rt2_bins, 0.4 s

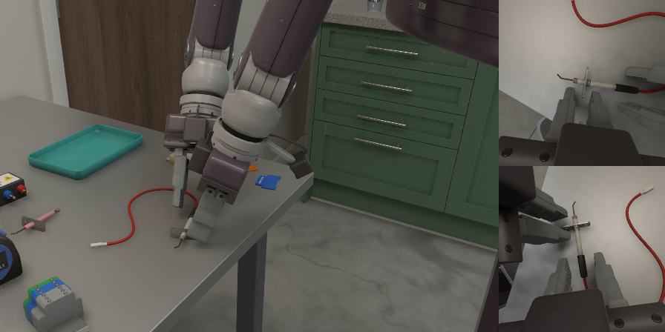R 372 -256 26, 27 50 -82, 88 -48 0, 32. L 379 -190 24, 32 -13 -94, -49 -87 -4, 20. Camera 554 377 407, -35 -83 -44, -93 38 3

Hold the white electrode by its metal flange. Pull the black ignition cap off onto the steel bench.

0 129 129 123 128 128 128 169 128 128 123 128 128 129 201
